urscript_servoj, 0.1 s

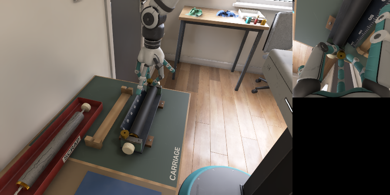R joints 14 37 110 0 33 11, 542 -118 83, 0 0 -100, 91 -42 0, 31, tips 0 -24 147, 112 -37 130, 14 19 147, -14 19 146, -113 -37 129. Torso joints 727. Base. Camera 398 515 495, 19 -77 -61, -96 -27 4
servoj([0.2417, 0.6429, 1.9229, -0.0004, 0.5774, 0.1929])
rq_move(204)
set_thumb([0.000, -0.024, 0.147])
set_index([0.112, -0.037, 0.130])
set_middle([0.014, 0.019, 0.147])
set_ring([-0.014, 0.019, 0.146])
set_little([-0.113, -0.037, 0.129])
set_torso([0.727])
set_base([0.000, 0.000, 0.0000])

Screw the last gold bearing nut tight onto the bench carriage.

servoj([0.2418, 0.6430, 1.9223, -0.0027, 0.5785, -0.2674])
set_ring([-0.014, 0.018, 0.146])
set_little([-0.113, -0.036, 0.130])
